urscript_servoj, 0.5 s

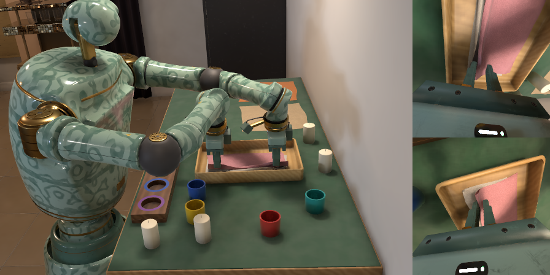R joints 103 14 -89 99 -118 96 46, 472 38 838, -5 20 -98, -17 96 20, 11. L joints 100 2 -78 51 119 -132 -76, 643 71 840, -3 20 -98, -16 97 20, 22. Torso joints 179. Base. Camera 755 -1044 1467, -25 86 -44, 97 24 -8
servoj([1.7973, 0.2422, -1.5453, 1.7352, -2.0648, 1.6729, 0.8029]) # right
rq_move(230) # right
servoj([1.7426, 0.0308, -1.3594, 0.8831, 2.0683, -2.2972, -1.3311]) # left
rq_move(204) # left
set_torso([0.179])
set_base([0.000, 0.000, 0.0000])

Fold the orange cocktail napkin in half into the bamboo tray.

servoj([1.8777, 0.2105, -1.5822, 1.7128, -2.0542, 1.7573, 0.7796]) # right
rq_move(181) # right
servoj([1.7474, 0.0611, -1.3102, 0.9302, 2.0693, -2.2526, -1.3442]) # left
rq_move(182) # left
set_base([0.000, 0.000, 0.0002])
